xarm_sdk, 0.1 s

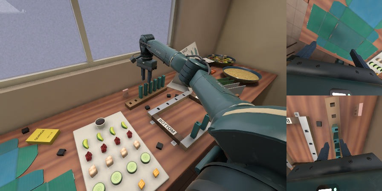R 590 -439 150, -1 1 -100, 98 17 -1, 35. L 341 418 216, 0 0 -100, 30 -95 0, 110. Base. Camera 100 -52 489, 65 -48 -59, -60 -80 0
right.set_servo_cartesian([589.8, -439.4, 149.8, -179.4, -0.9, 100.0])
right.set_gripper_position(269)
left.set_servo_cartesian([340.7, 418.2, 215.8, -180.0, 0.0, 17.6])
left.set_gripper_position(850)
base.move(0.0, 0.0, 0.0)

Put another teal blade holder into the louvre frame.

right.set_servo_cartesian([596.7, -443.3, 141.8, -180.0, -0.3, 99.9])
left.set_servo_cartesian([340.4, 417.9, 216.0, -180.0, 0.0, 17.6])
